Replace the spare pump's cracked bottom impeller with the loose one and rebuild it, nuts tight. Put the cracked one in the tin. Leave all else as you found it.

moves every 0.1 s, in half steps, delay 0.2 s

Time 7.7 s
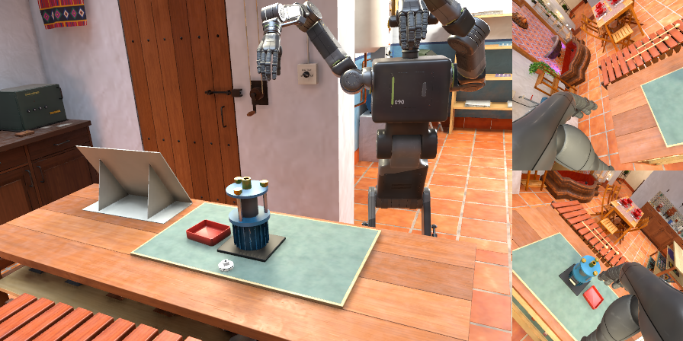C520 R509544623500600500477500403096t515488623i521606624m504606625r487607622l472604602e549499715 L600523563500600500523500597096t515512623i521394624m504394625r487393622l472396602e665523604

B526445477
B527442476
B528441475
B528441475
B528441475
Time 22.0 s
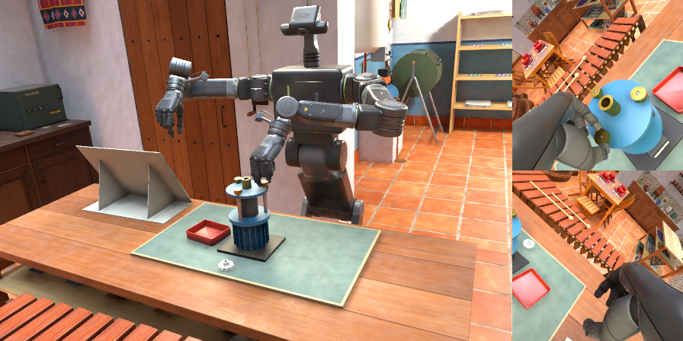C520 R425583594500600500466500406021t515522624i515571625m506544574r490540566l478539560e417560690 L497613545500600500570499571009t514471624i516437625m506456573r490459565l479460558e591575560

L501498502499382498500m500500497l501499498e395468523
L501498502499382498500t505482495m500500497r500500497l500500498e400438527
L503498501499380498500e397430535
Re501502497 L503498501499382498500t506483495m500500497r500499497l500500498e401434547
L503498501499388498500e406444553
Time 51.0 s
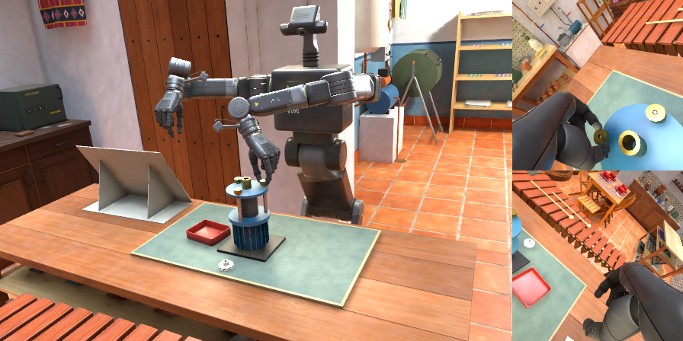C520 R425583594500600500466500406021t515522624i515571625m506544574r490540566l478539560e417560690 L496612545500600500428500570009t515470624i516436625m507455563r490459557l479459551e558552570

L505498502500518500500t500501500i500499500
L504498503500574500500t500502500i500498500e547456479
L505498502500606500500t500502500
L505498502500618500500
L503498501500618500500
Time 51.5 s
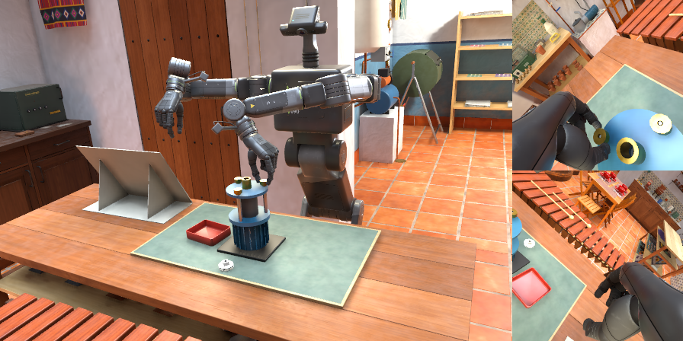C520 R425583594500600500466500406021t515522624i515571625m506544574r490540566l478539560e417560690 L496612545500600500430500572011t515471624i515433625m507456564r491459558l478460552e555554572

L503496501500616500500
L501496502501616502500t500502500m500500503r499501502l501500502
L501498502501616502500t500500501i499498501m500500509r499502505l500501503e601506479
L503498501501612502500t500496501i499502501m499500510r499501508l500501508
L503496501501606502500i500503500e579508492
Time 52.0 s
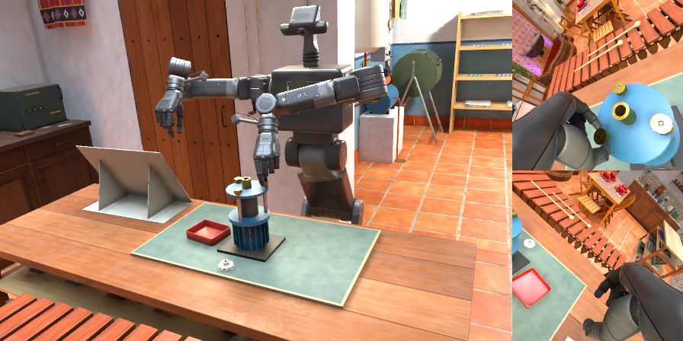C520 R425583594500600500466500406021t515522624i515571625m506544574r490540566l478539560e417560690 L496612546501600500526500596013t515473624i515433625m507457566r490460559l479460553e579549563

L502496499501588502500t500495500i500506500
L501496497499550503500t500497499i500504499e529502499
Lt500493497i501507498m500500498r500499499l501500499
L503496501501502502500t500488496i502510497m500500497r500500497l501500497
L503498501501488502500t500486496i502511497e497506499
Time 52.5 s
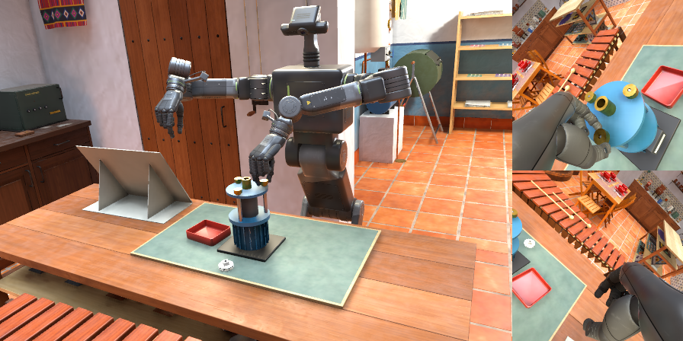C520 R425583594500600500466500406021t515522624i515571625m506544574r490540566l478539560e417560690 L496612546501600499583500556010t516471625i515435626m506457574r490460566l478461560e595550560

L503496501501452502500m500500497r500500497l501500497e480524496
L503496501500418500500m500500497r500500497l501499497
L502496499500396500500t502488497m500500497
L502496499500386500500m500500497r500500497l500500498
L502496499500382500500m500500497r500499497l500500498e396488520
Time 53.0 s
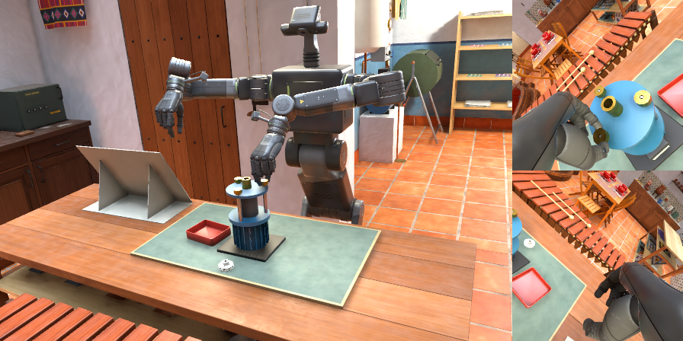C520 R425583594500600500466500406021t515522624i515571625m506544574r490540566l478539560e417560690 L496612546500600500556500583008t514469624i516435625m506456570r490460562l479460555e591553560

L503496501499382498500e387490529
L503496501499382498500t503488497m500500497r500499497l500499498
L503498501499382498500
L503496501500382500500
L505498502500388500500t503490497i501508498m500499499r500499499l500499499e410524544
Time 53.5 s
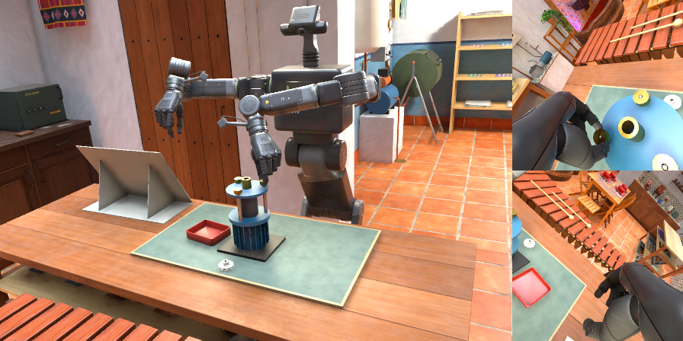C520 R425583594500600500466500406021t515522624i515571625m506544574r490540566l478539560e417560690 L496612545500600500457500590008t514469624i516436625m506456565r490459558l479460552e567552566

L504498503500426500500t501496499i500503499m500499500r500499500l500499500
L504496503500472500500t500501500i500499500m500500501r500500501l500500501
L504496503500536500500t499502500l500501501e518476491
L504496500500586500500t499503500i500499500e556454474
L505498502500612500500i500499500
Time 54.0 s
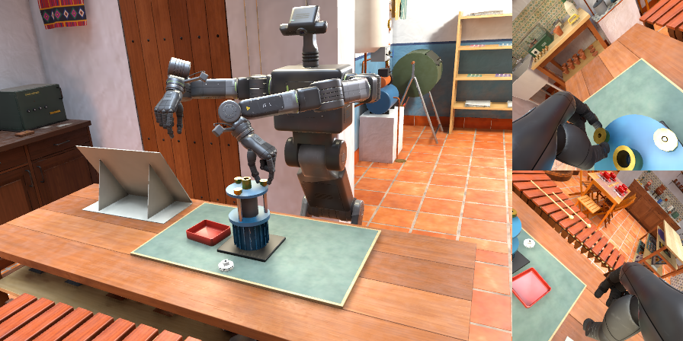C520 R425583594500600500466500406021t515522624i515571625m506544574r490540566l478539560e417560690 L496612545500600500412500548010t514470624i516434625m506456565r490459557l478459552e550557574

L505500502500616500500t500504500i500497500
L503498501500616500500t500504500i500498500m500500501l501500501
L503496501501618502500t501503500m500501505r500500502l501501502
L503498501501616502500m500500506r500499504l501502503e604498475
L503498501501616502500t501496500i499502500m500500508r500501508l500501507
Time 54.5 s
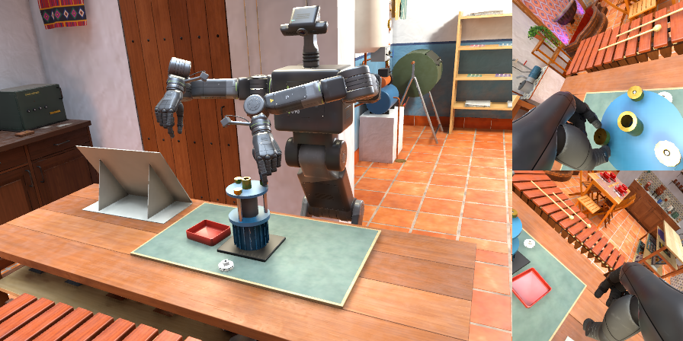C520 R425583594500600500466500406021t515522624i515571625m506544574r490540566l478539560e417560690 L496612545501600500491500600016t514475625i516431626m506456566r490459558l478460553e570549565

L503496501501610502500t501494500i500505500
L503498501501604502500i500505500m500500503e571508494
L502498499499578503500t500495500i500506500
L501496497499540503500t500498499i500504499
Lt500493498i501507498m500500498r500500498l501500498
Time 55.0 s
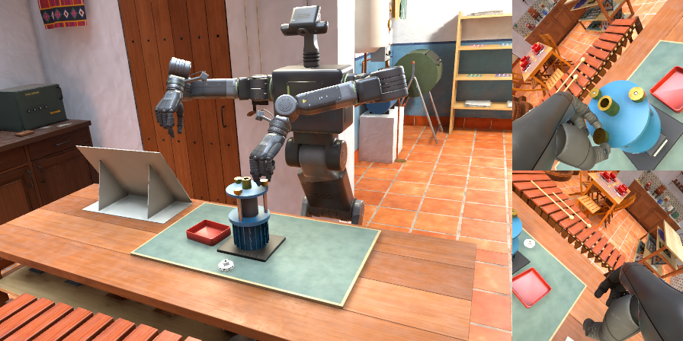C520 R425583594500600500466500406021t515522624i515571625m506544574r490540566l478539560e417560690 L496612546501600500577500564010t515471625i515434626m506457574r490460566l478461560e592550561

Lt500488496i501510496m500500497r500500497
Li501509497m500500497l501500497
L504496500501492502500t499493498i500503499m500500497r500500497l501500497
L504496500500458500500t500493498m500500497r500500497e481510498
L503498501502420499500i501505499m500500497r500500497l500500498
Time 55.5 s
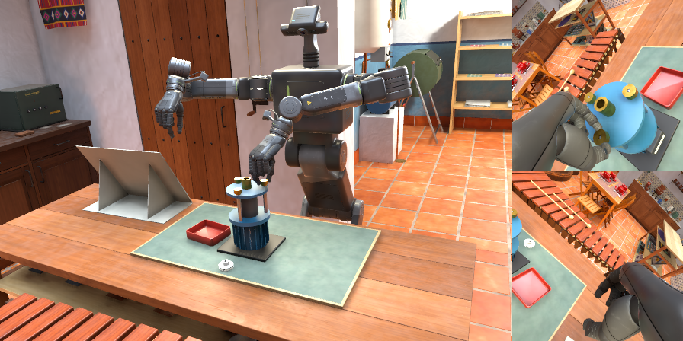C520 R425583594500600500466500406021t515522624i515571625m506544574r490540566l478539560e417560690 L496612546500600500583500556009t515471624i515437625m506457572r490460564l479461558e595551560

L502498499500394500500m500500497r500500497l500500498
L502496499500386500500m500500497l500500498e406486513
L503496501499382498500t500492498i500507498m500500497r500499498l500499498
L503498501499382498500t501490498i501508498m500500497r499499498l500499498e389492528
L504498500499384498500
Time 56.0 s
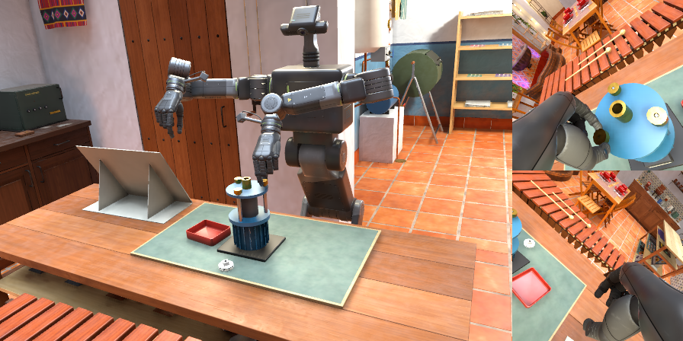C520 R425583594500600500466500406021t515522624i515571625m506544574r490540566l478539560e417560690 L496612546499600501520499598009t515471624i516436625m506456567r491460559l479461554e583551562

L505496502499382498500i501509498m500499498r500499498l500499498e396512538
L504496503500382500500t501489497
L504496503499386498500m500499498r500499499l500499499
L504496503499422498500i501510497r499499499
L504496504500464500500
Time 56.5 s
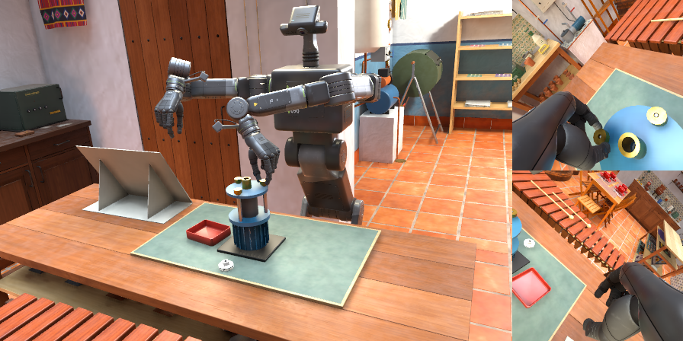C520 R425583594500600500466500406021t515522624i515571625m506544574r490540566l478539560e417560690 L496612545499600500425499566009t515470624i515435625m507456564r490459557l478459551e557553570

L505494502t500492498i501509498r500498499
L505494502t499496499i501505499
L503494501t499495498i501506498m500500501r500499501
L503494501t499495499i501505499
Lt499496499i501504499m500500502r500501502l501500501
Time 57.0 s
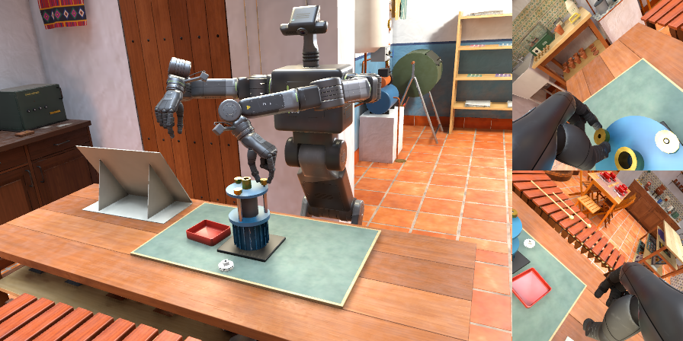C520 R425583594500600500466500406021t515522624i515571625m506544574r490540566l478539560e417560690 L496611546500600500411500545009t516470624i515435626m507455562r490457556l478459551e550556574

Lm500500503l501501502
Lr500501502
hold
hold
L504482503
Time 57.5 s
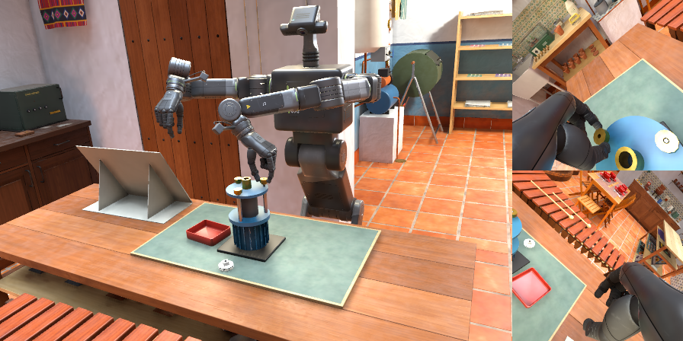C520 R425583594500600500466500406021t515522624i515571625m506544574r490540566l478539560e417560690 L496611545500600500411500546010t515470624i516435626m507455566r490458559l479460553e550556574

L505468502e496472506
L508458498500504500500
R504498500 L512460492500508500500
R514500493498510501500 L514472488500520500500e521472494
R524506486498520501500 L518488487500530500500e529466490
R535510480500528500500 L522500485500536500500e538472486
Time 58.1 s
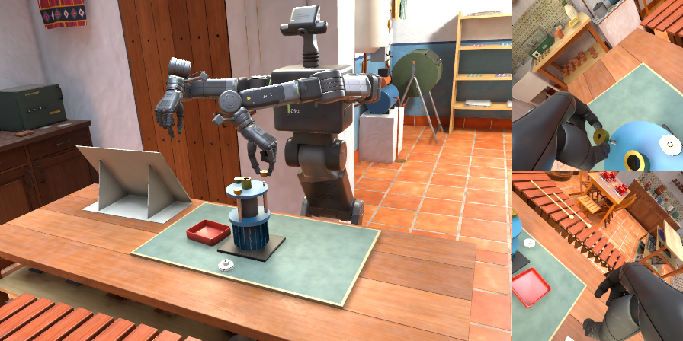C520 R425583594500600500466500406021t515522624i515571625m506544574r490540566l478539560e417560690 L497604545500600500412500548010t515470624i516435626m507455566r490458559l479460553e551550575

R539512476500534500500 L523506484500536500500e540484482
R541512475501536502500 L523508484500536500500
R540512473501536502500 L522506482500536500500
R541512475500536500500 L522506482500538500500
R541512475500536500500 L521506483500538500500
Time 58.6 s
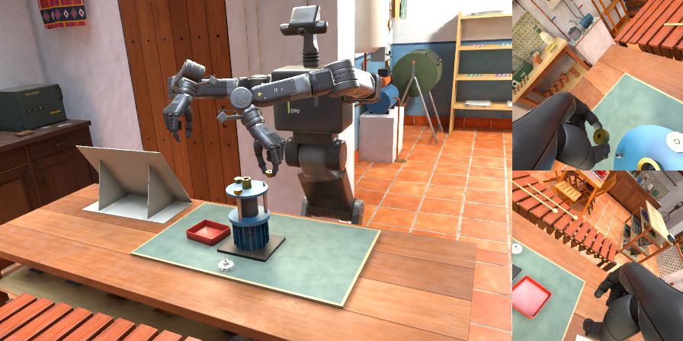C520 R433586589500600500444500417021t515522624i515571625m506544574r490540566l478539560e418559680 L501604541500600500430500572010t515470624i516435626m507455566r490458559l479460553e561545570

R541514475500536500500 L522508485500536500500
R541514475500536500500 L522510485501536502500
R541514475500536500500 L522512485499536503500
R543512474501536502500 L522512485498536501500
R541512475501536502500e539482434 L520514486500536500500
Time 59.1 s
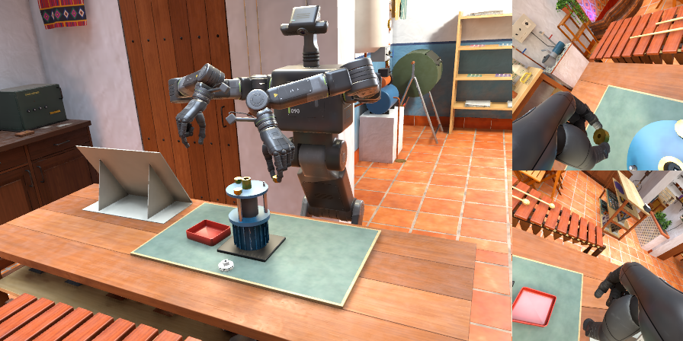C520 R441589582500600500423500436021t515522624i515571625m506544574r490540566l478539560e422558664 L506606536501600500454500589010t515470624i516435626m507455566r490458559l479460553e573544565

R541514475500536500500e542474437 L519516484500536500500
R539512476500536500500e543470443 L521524483500536500500
R541512475500536500500e546476444 L524532481500536500500
R541512475500536500500e552472443 L526540480501536502500
R541514475500536500500e552480447 L526544480501536502500t501496499m500501501l500500501
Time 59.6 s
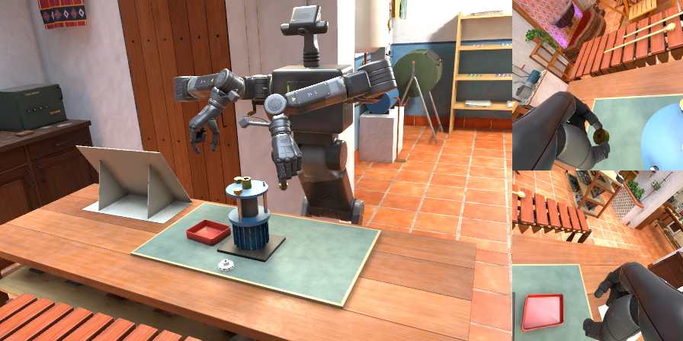C520 R452594575500600500406500467021t515522624i515571625m506544574r490540566l478539560e431554648 L511611531500600500488500599010t515470624i516435626m507455566r490458559l479460553e585546562

R539512476500536500500e557480447 L524550481500536500500
R539514476500536500500e558484451 L521550483498536501500
R537512475500536500500e562482454 L519550484498536501500
R537514475500536500500e566488454 L521552483500536500500t500495499i500506499
R538512477500536500500e569492455 L521550483501536502500t500494498i500507498m500499499r500500499l500499499
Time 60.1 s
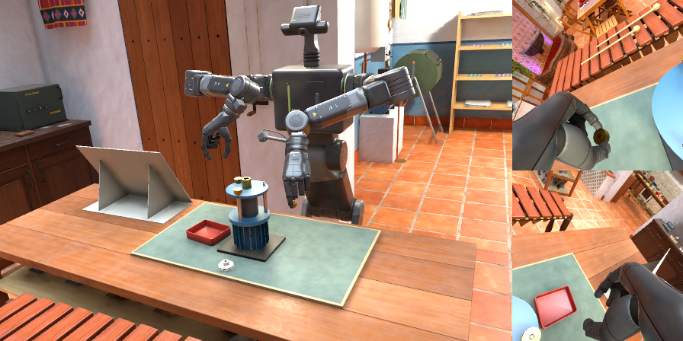C520 R462598567500600500400500499021t515522624i515571625m506544574r490540566l478539560e445548634 L516624526500600500521500598009t516470624i516435625m507456567r490458559l478460554e597552560

R539512476498536501500e571496458 L521550483499536503500t500493498i500508498m500499498r500500498l500499498
R539514476498536501500e574498461 L521550483498536501500t500491498i501509498m500499498r500499498
R536514478500534500500 L519550484500536500500t501490497i502509497m500500498r500499498
R530510480500532500500 L517550485500536500500i502510497m500500498l500499499
R526510485500526500500 L516554488500536500500t501489497i502511497
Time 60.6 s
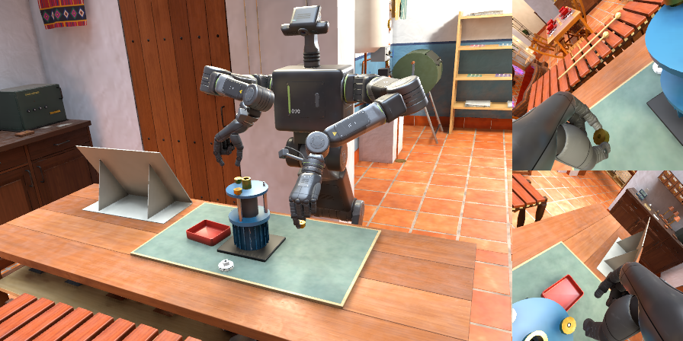C520 R472602560500600500405500532021t515522624i515571625m506544574r490540566l478539560e462546622 L521638520500600500551500586009t516470624i515435625m507455565r490458558l478459552e606560560

R516504492497514499500 L513556489498526501500t500489497
L510560493498516501500
R498498505500500500500 L504560500
R498498505500500500500 L500554504t500491498i501510497r500500499
L497538504t500494499i501507498e484522499
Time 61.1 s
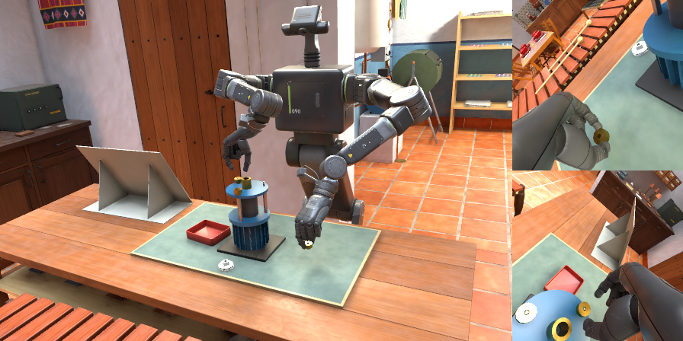C520 R477604556500600500412500548021t515522624i515571625m506544574r490540566l478539560e472550617 L525653516500600500571500570009t516469624i516435625m507455563r490457557l478458551e608568560

L499524503t500496500i500505499m500500501r500500501l501501501
L501510502t500495499m500500502r500501502
Lm500500503l501501502
Lr500501502
L499498503500500500500
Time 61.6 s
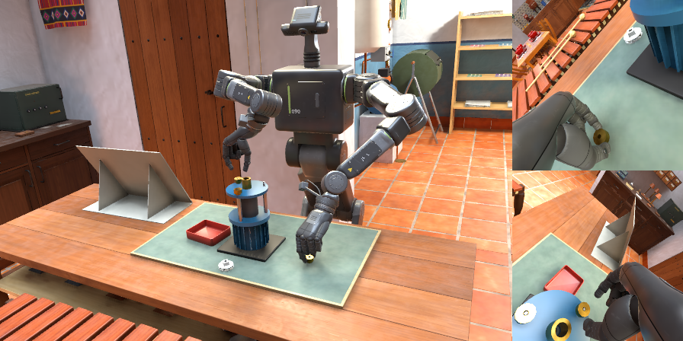C520 R477604556500600500412500548021t515522624i515571625m506544574r490540566l478539560e472550617 L525662517500600500572500570010t515470625i515435625m507455564r490457557l478459552e605573560

hold
hold
hold
R497498504
R494498505 L496498504
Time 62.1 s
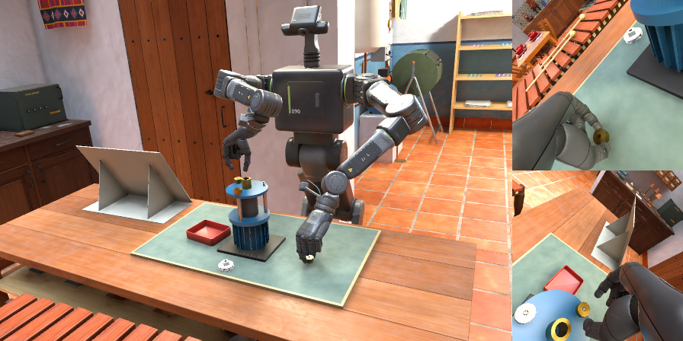C520 R477604556500600500412500548021t515522624i515571625m506544574r490540566l478539560e472550617 L525662516500600500572500570009t515470624i515435625m507455566r490458559l479459553e605573560

R494500505
L496498504
hold
hold
R499508503 Lt500496499m500500501
R499518503500502500500 Lt500498500i500502500
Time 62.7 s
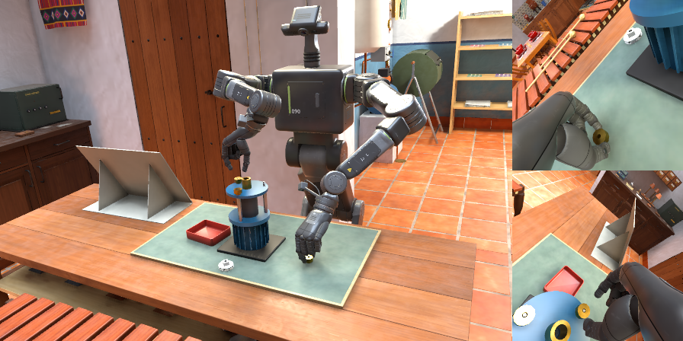C520 R477604556500600500412500548021t515522624i515571625m506544574r490540566l478539560e472550617 L525662517500600500572500570010t515470624i515435625m507455566r490458559l479459553e605573560

R499530503 Lt500501500i500499500m500500499
R497532504e499532494 Li500499500m500500499
R497530504e496530497 Lt500502500i500498500
R497522504t501503500i500498500e500524496 L499494503t500502500i500498500
R499510503t501508500i500493500 L499482503t500504500i500496500
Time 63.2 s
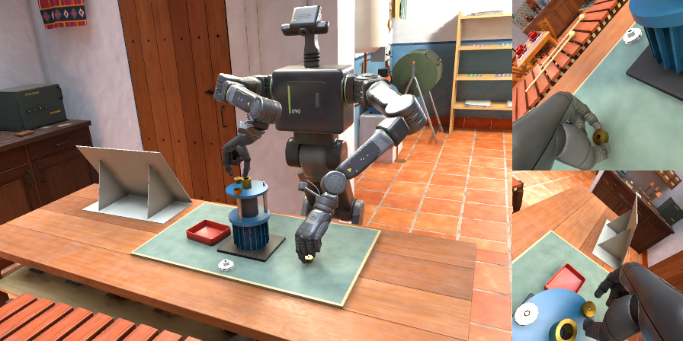C520 R477610556500600500413500549021t515522624i515571625m506544574r490540566l478539560e471554617 L525662517500600500572500570011t515471624i515434626m507456565r490458559l479459553e605573560

Rt500503500i500496500 L499466503t500506500i500495500m500501503r500500502l500500502
Rt500505499i500495499m500500499r500500499l501500499 L502444504m500502504l500500503
Rt499500500i500499500m500500501r500500501 L508426503m499501507
Rt500503500i500497500r500500501 L521410501500498500500m499500506r500500502e533448504
R500498504500492500500t500501500i500499500m500500501r500500501 L537406502500494500500l500500502
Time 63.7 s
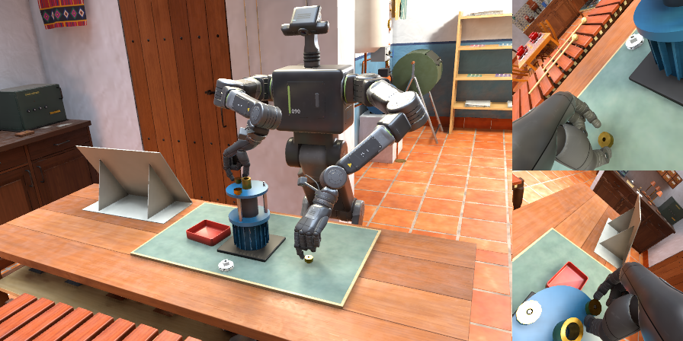C520 R476613556500600500413500549013t515527624i515567625m506543574r490540566l479539560e471557617 L525657517500600500572500569019t514477624i515428626m507457568r490458561l478459555e607570560

R500498504500454500500t501509498i501492498m500500498r500500498l500500499 L550404502502492499500r500500502
R499496503500412500500t501515496i502486496m500500497r500500497l500500497e435468530 L555404502502492499500r500500502e560450522
R497498504500388500500t501516495i502483495m500500497r500500497 L557404503500490500500l500501501e562454525
R496496506500384500500t500515496i502483495m500500497r500500497 L557406503500490500500r500500502e558462527
R498498505499384498500t500514496i502486496m500500497r500500497l501501498 L559408502502490499500e557470530
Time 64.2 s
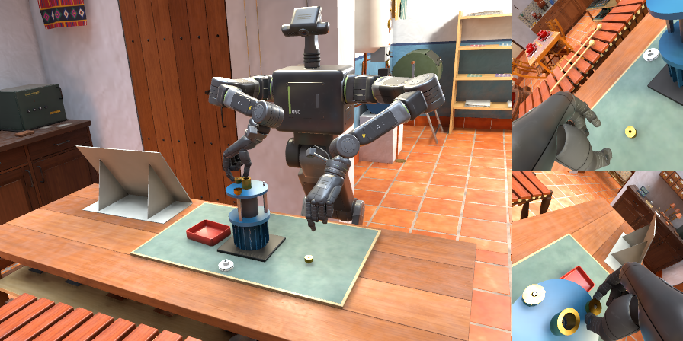C520 R477613556500600500402500520008t516530624i516564625m506543573r490540565l479539558e464554620 L535633516500600500568500573021t514478624i515427626m506457573r490458563l478459558e620557563

R497498504499384498500t499516495i503485495m500500497r500500497l501501498 L558408500501492497500r500501501l501501501e550474529
R497498504499384498500m500500497r500500497l501501498 L554412500499492498500r500501501e545476529
R497498504500384500500m500500497r500500497l500500498 L546424502500492500500
R499498503500390500500m500500497l500500498 L534442501
R499498503499398498500t498515495i502484494m500500497r500501497l500500498e455506549 L521462503502496499500
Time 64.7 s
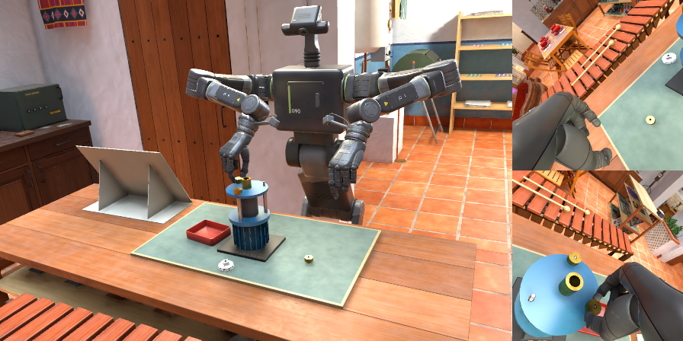C520 R477613556500600500433500426008t517531624i516563625m506544568r490540561l479540554e443549635 L550610516500600500562500578021t514478624i515427626m506457573r490459565l479461559e635549570

R496498502499426498500 L512478501
R496496502499464498500m500501498l500501499
R496498502499490498500
Rm500501498r499501499l500501499
Rt499513496i502486496
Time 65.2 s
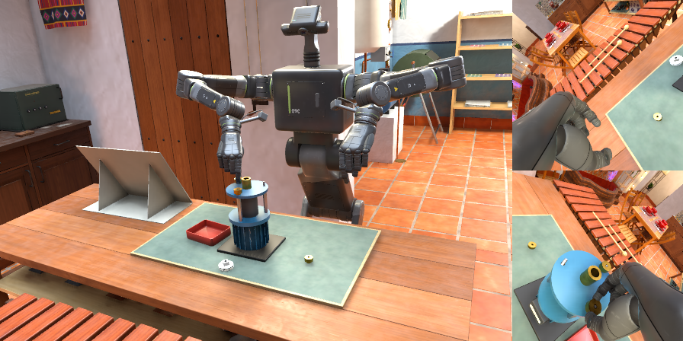C520 R477613556499600500499500400007t516531624i516564625m506544564r490541557l479541552e433551646 L555602515500600500559500580021t514478624i515427626m506457573r490459566l479461559e639547573

Rt499507498i501492498
Rt500502500i500498500m500500501r501500500
R499498503500510500500t500499500i500500499r501499501l500500501
R499498503500546500500t500499500i500501500e514510479
R499498503500584500500t500499500i500502500
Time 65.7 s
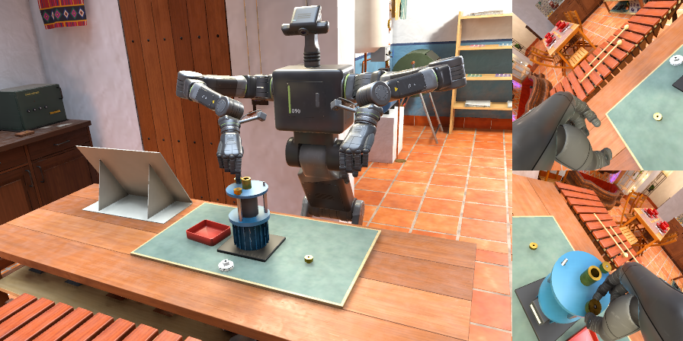C520 R477613556500600500500500400009t516530624i516564625m506545563r490541556l478542551e433551646 L555602515500600500559500580021t514478624i515427626m506457573r490459566l479461559e639547573

R499498503500608500500t500499500
R501498502500614500500e569492432
R501498502500618500500i500499500
R501498502501618502500e591494431
R499498503501618502500
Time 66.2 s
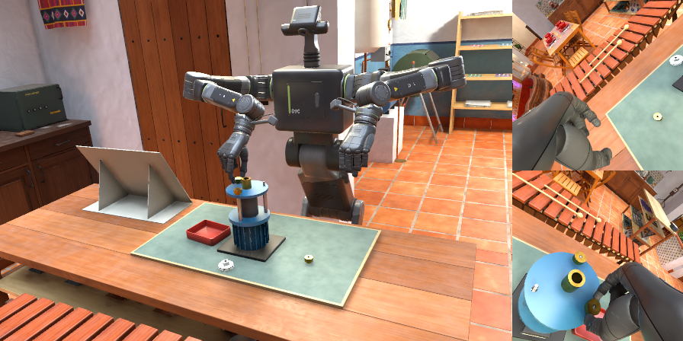C520 R476613556501600500428501431013t516528624i516566625m506545564r491541557l478542552e442551636 L555602515500600500559500580021t514478624i515427626m506457573r490459566l479461559e639547573

R499498503501618502500t499499500i499500500m500499511r499500509l501497508e596512441
R499500503500620500500i499497500
R499498503501612502500
R500500504503574501500i500496500l500500502
R501498506500532500500t500502500i500498500
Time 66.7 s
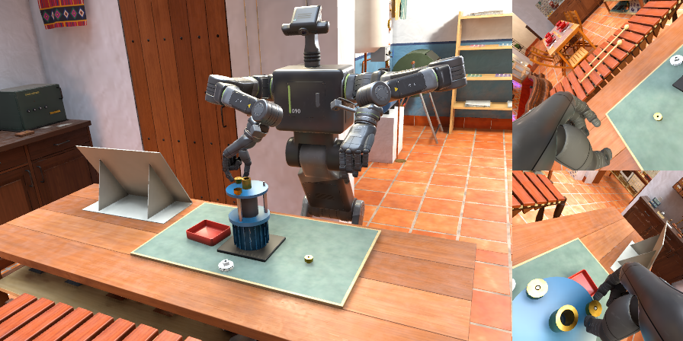C520 R476613556500600499404500527013t515526624i515565625m507543573r490540565l479539559e463554620 L555602515500600500559500580021t514478624i515427626m506457573r490459566l479461559e639547573

Rt501507499i501494498m500500498r500500498l500501498
R500498504500494500500t501511498i502490497m500500497r500500497l501500497
R499498503500456500500t500508498i501492497m500500497l501500497
R498498501500414500500t500509498i501491498m500500497r500500497l501500497e438470528
R499498503500388500500m500500497r500500497
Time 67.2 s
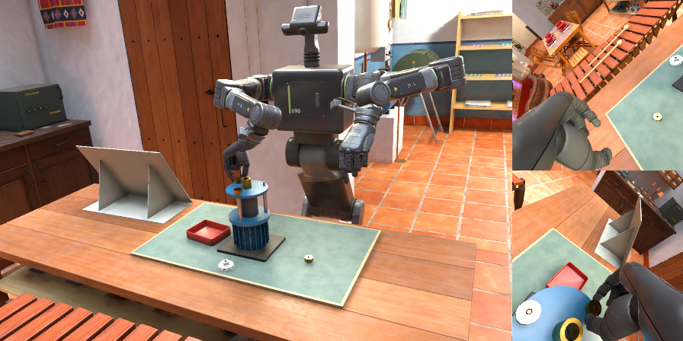C520 R476613556500600500411500546009t516529624i515563625m507544572r490540564l479539558e471557617 L555602515500600500559500580021t514478624i515427626m506457573r490459566l479461559e639547573

R499498503500382500500t501509498i502489497m500500497l500500498e416464551
R499498503499382498500t501510498m500500497r500500497l500500498
R499498503499382498500m500500497l500501498
R499498503500384500500t500510497m500500497r500501497l500501498e417494568
R499498503500386500500
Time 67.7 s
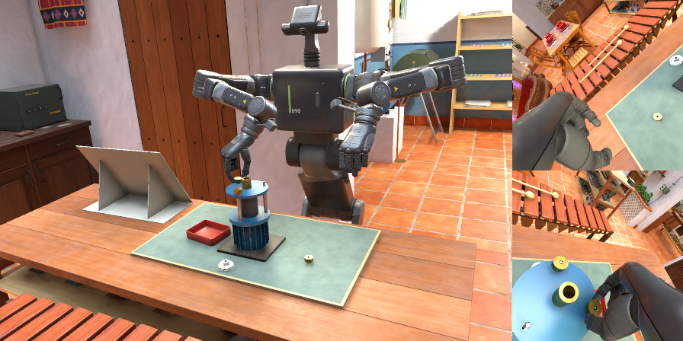C520 R476613556500600500408500461009t516529624i516563625m507544568r490540560l479539555e452550628 L555602515500600500559500580021t514478624i515427626m506457573r490459566l479461559e639547573

R500498504499392498500m500500497r500501498l500501498
R497498504499396498500e449510554
R497498504499422498500t500505499i501495499m500500499
R496498502499460498500t500499500i500499500m500500502r500500501l500499501
R496498502499512498500t500498500i500501500m500500502e499512498
